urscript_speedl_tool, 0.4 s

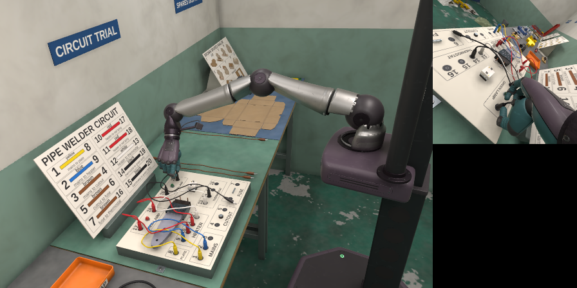R -203 749 1078, 0 100 0, -17 0 -99, 8, tips 18 31 106, 18 63 108, 7 45 69, -10 41 63, -21 39 57. Base. Camera 1591, -3 50 87, 100 7 0

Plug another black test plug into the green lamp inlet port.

speedl(in_tool([0.000, -0.001, -0.045, 0.00, 0.00, 0.00]), a=5)
rq_move(225)
set_thumb([0.000, 0.000, 0.000])
set_index([0.000, 0.000, 0.000])
set_middle([-0.002, -0.003, 0.015])
set_ring([0.000, 0.000, 0.003])
set_little([-0.001, -0.001, 0.003])
set_base([0.000, 0.000, 0.000])
